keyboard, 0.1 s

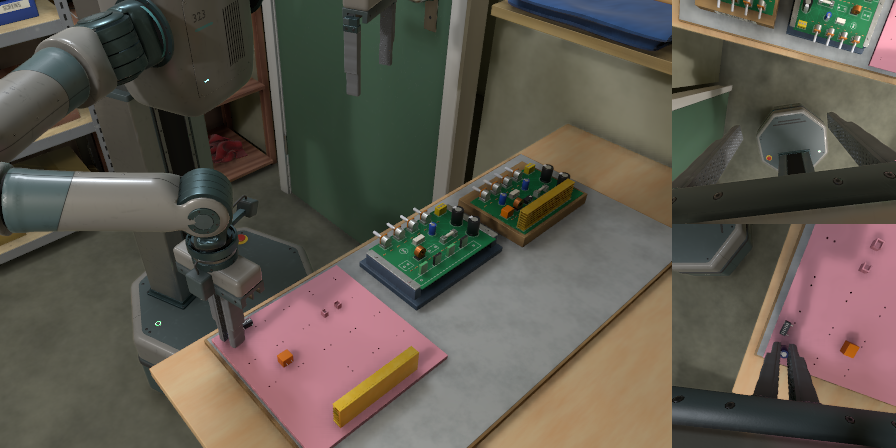R -179 718 606, 0 100 0, 80 0 -60, 11. L 52 488 1033, 0 100 0, -47 0 -88, 128. Base. Camera 753, -2 64 77, 100 2 0

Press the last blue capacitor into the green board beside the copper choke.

R> r2 x11
